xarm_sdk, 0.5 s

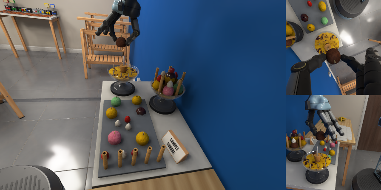R 741 212 298, -12 10 -99, -75 64 15, 43, tips 0 -34 175, 30 107 171, 0 32 178, -30 99 175. Camera 508 -415 462, 44 68 -59, 88 -46 12
arm.set_servo_cartesian([740.9, 212.0, 298.1, 171.3, -0.1, -130.4])
arm.set_gripper_position(238)
arm.move_thumb(0.0, -34.1, 175.4)
arm.move_index(30.3, 107.1, 170.9)
arm.move_middle(0.0, 31.9, 177.7)
arm.move_ring(-30.3, 98.8, 175.3)

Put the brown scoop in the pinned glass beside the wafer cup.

arm.set_servo_cartesian([756.6, 261.5, 212.5, 170.9, 0.3, -131.9])
arm.set_gripper_position(157)
arm.move_thumb(0.0, -19.2, 171.5)
arm.move_index(30.3, 107.9, 170.6)
arm.move_middle(0.0, 7.6, 170.3)
arm.move_ring(-30.3, 98.7, 175.3)
